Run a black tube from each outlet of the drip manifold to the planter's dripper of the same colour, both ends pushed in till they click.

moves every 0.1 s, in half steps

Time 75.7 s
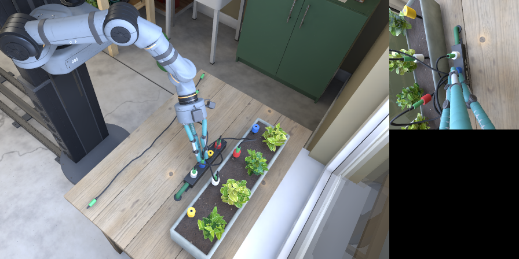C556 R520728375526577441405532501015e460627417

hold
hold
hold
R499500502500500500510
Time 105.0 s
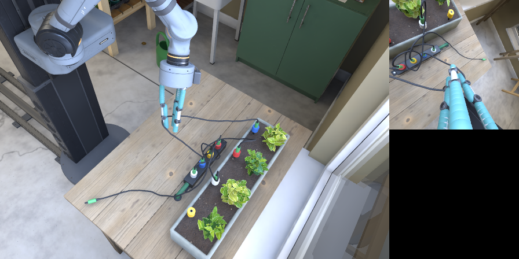C556 R494694383492587452465452419030e459585419

R508492507508496491500
R511486509512494486500
R518482513516492482500
R522480514520490477500
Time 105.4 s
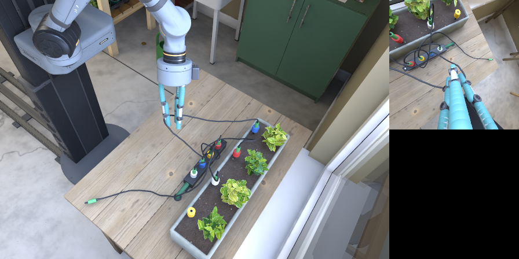C556 R497691385503591459464463414031e452582417

R524480515521488476500
R524478515521488476500
R524478515522488477500
R524478515522488477500
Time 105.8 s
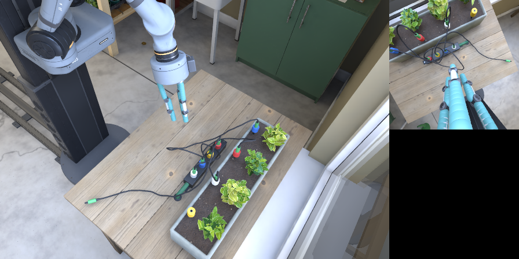C556 R501687388520594473467480408032e441577413

R522480514520490477500
R518484510516492482500
R512490508510494488500
R507494504
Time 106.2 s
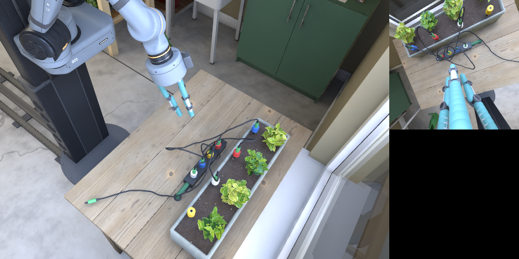C556 R506683390536592487472498404032e434576410

hold
hold
hold
hold
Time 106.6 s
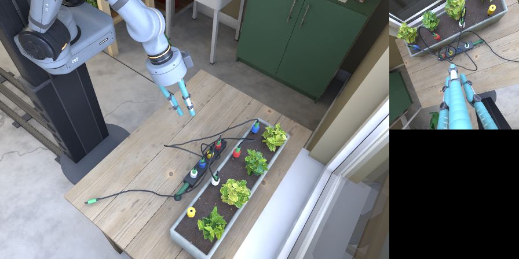C556 R506682391536592488472498404032e434576410

hold
hold
hold
hold
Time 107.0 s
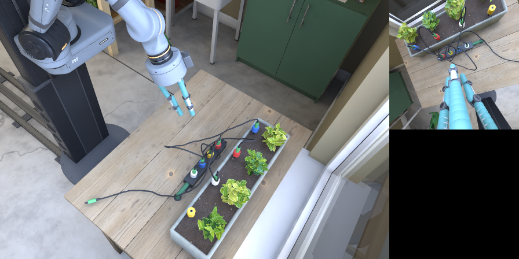C556 R506682391536592488472498404032e434576410

hold
R493504496499500510500
R484512488497500521500
R467526474494498534500
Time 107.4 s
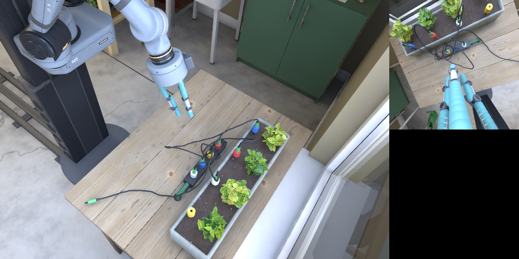C556 R504683389529595487473496404032e436577410

R449538459493498544500
R432548444492500549500
R421556435492500546500
R417560431493498542500
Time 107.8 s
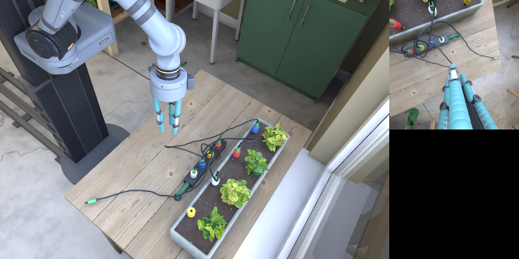C556 R491694378497598483477482404032e449583405

R415560433493498539500
R417560434493500536500
R422560438493500533500
R420560439493498533500
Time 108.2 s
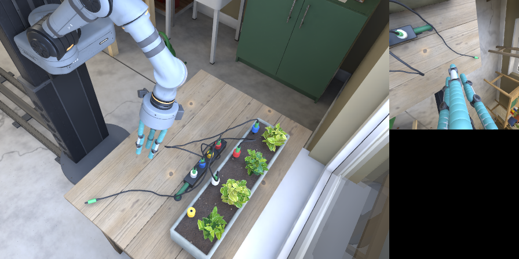C556 R473707364471593479484473405032e458593396

R419562438494498534500
R419566438494498534500
R420568439493498536500
R424568448493498539500
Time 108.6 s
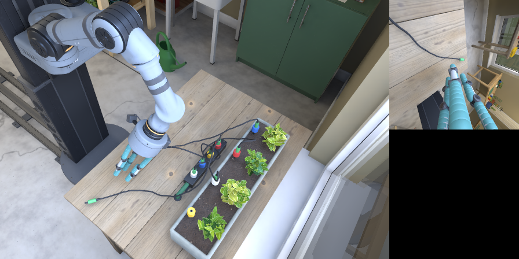C556 R455721351448582475493467406032e465610386

R430564456493498539500
R448550466493498533500
R464536477493498523500
R482520490
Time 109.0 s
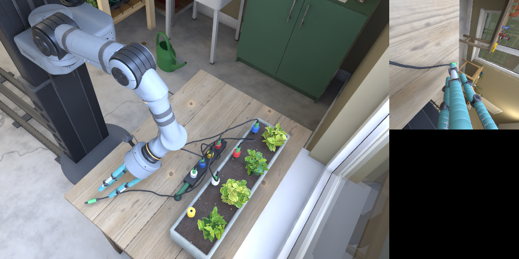C556 R444731344431567472501463407032e471631380

R494506498
R500500500500498500500
hold
hold
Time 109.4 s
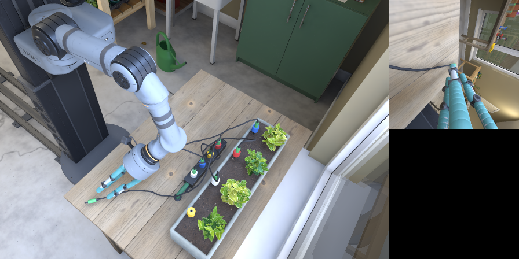C556 R442732343429564471503462408032e471632380

hold
hold
R488506495500502500497
R477514490500504500494
R465524486498506499500
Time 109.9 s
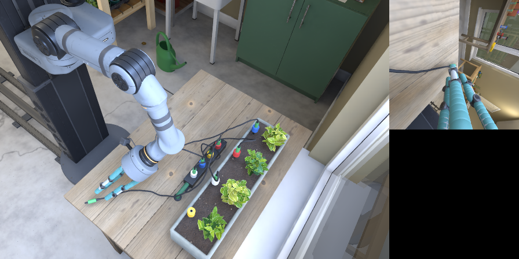C556 R441733342429564472502462408031e470633378

R461528485498506499500
R466524487
R478520492
R488516495500500500500
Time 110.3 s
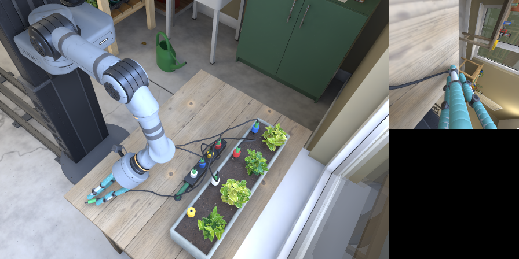C556 R433739339428564474499461408026e466637374

R493512496500500500496
R496508499
R498506499
hold
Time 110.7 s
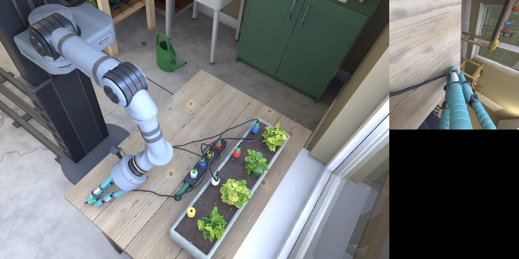C556 R432741339428564474499461408022e466639373

hold
R498502499500500500478
hold
hold
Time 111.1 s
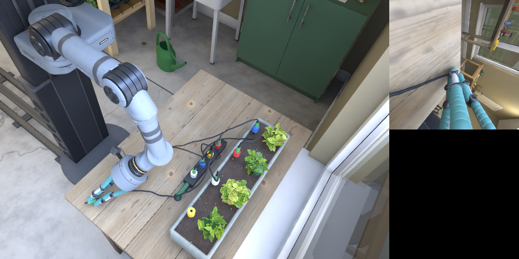C556 R432741339428564474499461408017e466639373

R500500500
hold
hold
hold
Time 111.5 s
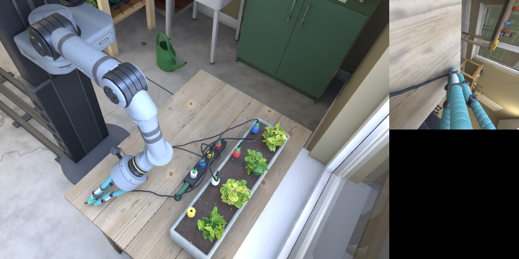C556 R432741339428564474499461408016e466639373

hold
hold
hold
hold
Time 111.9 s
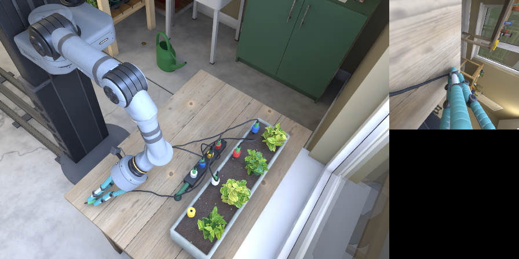C556 R432741339428564474499461408015e466639373

R500488500
R502472501500500497500
R507444498502502489500
R515420497507504477500
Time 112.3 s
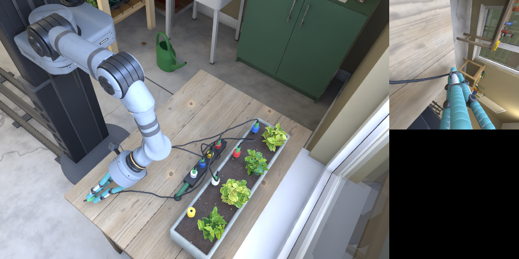C556 R433733338432569475497462407014e464631373

R526404494512504465500
R539400491512506455500
R557404486513508448500
R574412479514506446500
